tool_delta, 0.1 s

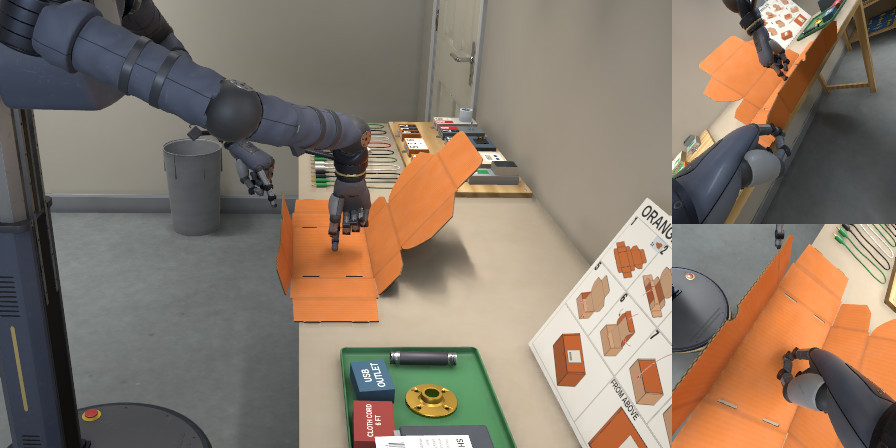R 25 620 1340, -3 85 -52, 5 52 85, 0, tips 33 78 95, 29 110 122, 5 40 64, -10 38 59, -22 38 54. L -171 640 1622, 9 99 -6, -84 10 53, 0, tips 32 -78 95, 29 -109 122, 6 -40 64, -10 -37 59, -22 -37 55. Base. Camera 1505, 1 40 92, 100 -3 0

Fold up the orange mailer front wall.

R502502508503500499500t500500500i502507496m500500500r500500500l500500500 L501498500501500499500t500500500i499500500m500500500r500500500l500500500 B500500500
